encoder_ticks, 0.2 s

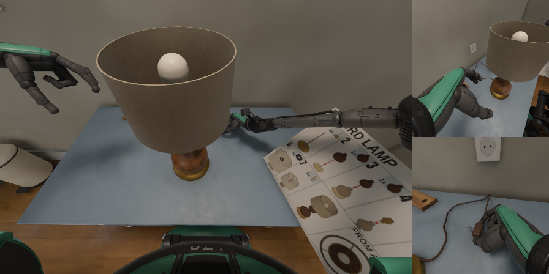R joints 95 39 -130 85 120 6 30, 582 -86 37, -2 67 -74, 100 1 -1, 19, tips 14 25 123, 16 73 125, 6 45 63, -10 41 56, -22 41 51. L joints 124 91 -103 104 134 -76 -9, 408 306 352, -33 -47 -82, -82 57 0, 79, tips 15 0 125, 24 -93 126, 6 -93 125, -10 -40 66, -21 -39 59. Torso joints 229. Base. Head 0 45. Camera 142 0 550, 60 0 -80, 0 -100 0
3126,2488,570,3011,3418,2117,2392,19,14,25,123,16,73,125,6,45,63,-10,41,56,-22,41,51,3460,3086,878,3236,3577,1184,1940,79,15,0,125,24,-93,126,6,-93,125,-10,-40,66,-21,-39,59,229,0,0,2048,2049,2559

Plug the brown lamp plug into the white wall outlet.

3148,2506,576,3032,3445,2094,2419,4,20,68,102,24,23,99,6,45,63,-11,43,56,-21,41,51,3460,3086,878,3236,3577,1184,1941,78,15,0,125,24,-93,126,6,-93,125,-10,-40,66,-22,-39,59,229,0,0,2048,2049,2559
